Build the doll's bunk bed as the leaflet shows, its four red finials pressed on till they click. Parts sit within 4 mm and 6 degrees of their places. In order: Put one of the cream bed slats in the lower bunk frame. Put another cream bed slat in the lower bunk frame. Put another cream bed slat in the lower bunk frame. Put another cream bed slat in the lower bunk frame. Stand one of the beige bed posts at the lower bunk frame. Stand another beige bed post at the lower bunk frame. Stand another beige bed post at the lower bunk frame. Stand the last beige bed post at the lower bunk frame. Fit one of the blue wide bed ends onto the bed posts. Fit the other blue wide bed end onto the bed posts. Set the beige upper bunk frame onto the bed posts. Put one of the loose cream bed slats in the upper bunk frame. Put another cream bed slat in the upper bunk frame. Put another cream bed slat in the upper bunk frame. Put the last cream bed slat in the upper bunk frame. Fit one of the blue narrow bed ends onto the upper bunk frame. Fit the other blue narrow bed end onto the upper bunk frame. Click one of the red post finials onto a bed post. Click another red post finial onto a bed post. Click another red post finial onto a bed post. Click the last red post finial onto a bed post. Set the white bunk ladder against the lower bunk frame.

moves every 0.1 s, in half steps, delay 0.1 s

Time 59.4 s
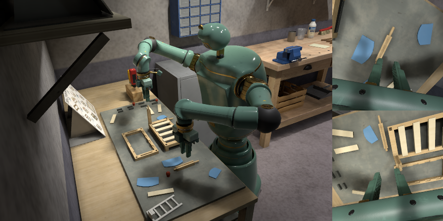C529 R465642545500600500542500409030e471586615 L511668449501600500557500418023e577607420

R476498611 L486552511500526502500
R476500611 L494530504500512502500
R478500609502500502500
R478500603 L500502500
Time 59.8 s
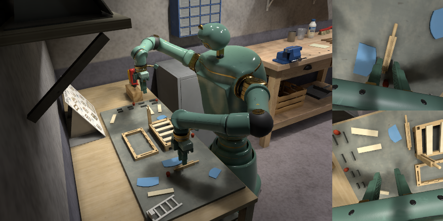C529 R459642569500600500542500409030e476588637 L508678451500600500542500409023e572611420

R483500579
R490500552
R495500524
R498500506500500500500
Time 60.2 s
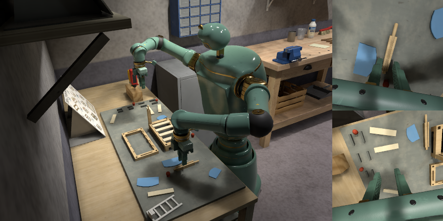C529 R456642584500600500542500409030e483592651 L508678451500600500543500409023e572612420

hold
hold
L502512502500502500500
L502528504
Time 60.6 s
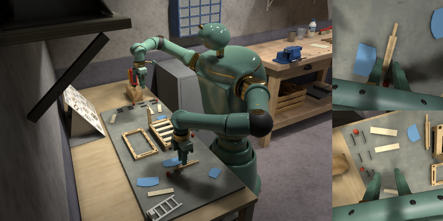C529 R456642584500600500542500409030e484593651 L508679451500600500542500409023e572612420

L502532504
L500528502
L500518500
L502510500
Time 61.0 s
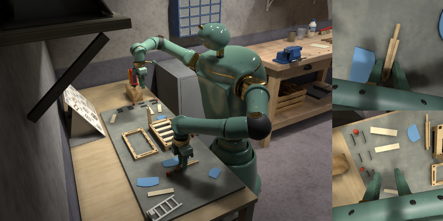C529 R456642584500600500542500409030e484593651 L508685452500600500542500409023e571615420

L502506500
hold
hold
hold
R502498502500500500508 L500498500500500500477
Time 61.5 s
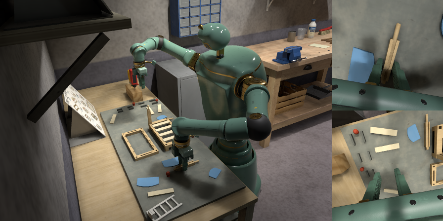C529 R456642584500600500542500409030e484593651 L508687452500600500542500409023e571615420

hold
R500500500
R500500500
R504496490498506498500 L502492502
